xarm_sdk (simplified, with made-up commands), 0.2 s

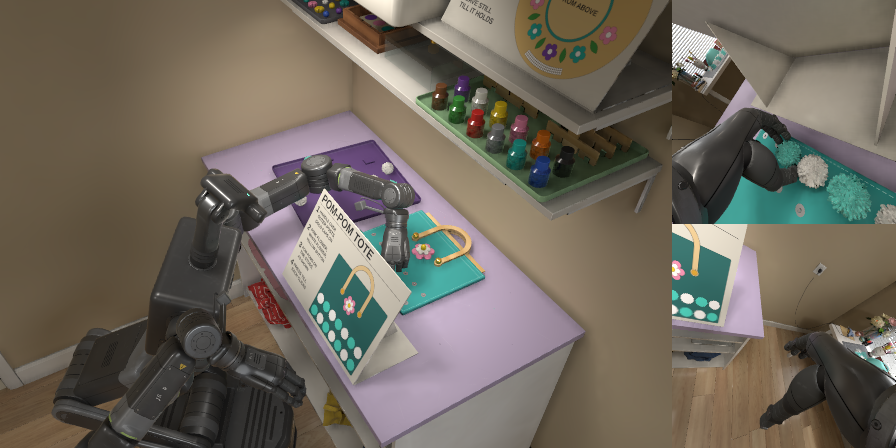R 320 -346 1043, 0 0 -100, 100 0 0, 96, tips 15 -12 123, 21 106 124, 4 106 125, -13 107 122, -28 104 102. L 562 150 847, 0 0 -100, 5 100 0, 41, tips 15 -19 124, 24 -74 125, 6 -76 125, -10 -42 57, -22 -41 52. Base. Camera 514 -955 2060, -6 73 -68, 100 6 -3
right.set_servo_cartesian([320.3, -346.1, 1043.2, -179.9, 0.0, 90.0])
right.set_gripper_position(850)
right.move_thumb(14.9, -12.0, 123.1)
right.move_index(21.1, 105.6, 124.2)
right.move_middle(3.9, 106.3, 125.3)
right.move_ring(-12.6, 106.7, 121.6)
right.move_little(-28.2, 104.4, 102.2)
left.set_servo_cartesian([561.5, 150.1, 847.2, -180.0, 0.0, 176.9])
left.set_gripper_position(363)
left.move_thumb(15.2, -18.8, 124.2)
left.move_index(24.1, -73.8, 125.0)
left.move_middle(6.4, -75.6, 125.3)
left.move_ring(-9.8, -41.6, 56.6)
left.move_little(-22.1, -41.1, 51.9)
base.move(0.0, 0.0, 0.0)

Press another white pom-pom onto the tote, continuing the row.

right.set_servo_cartesian([320.2, -346.0, 1043.3, -180.0, 0.0, 90.0])
left.set_servo_cartesian([550.4, 163.9, 869.4, -180.0, 0.0, 177.9])
left.set_gripper_position(391)
left.move_thumb(15.4, -16.7, 124.2)
left.move_index(24.1, -75.4, 125.0)
left.move_middle(6.4, -75.8, 125.3)
left.move_ring(-9.9, -40.3, 62.9)
left.move_little(-21.0, -39.7, 55.1)
base.move(0.1, -0.1, 0.0)
